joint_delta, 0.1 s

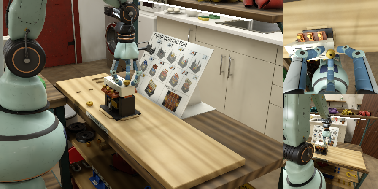R joints 7 3 131 2 38 117, 323 -37 171, 0 0 -100, -57 -82 0, 37, tips 0 -26 146, 23 13 147, -23 13 146. Torso joints 283. Base. Camera -238 -1069 589, 48 79 -37, 86 -52 0

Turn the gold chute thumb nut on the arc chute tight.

R498500500496500229499t500500500i500500500m499501500
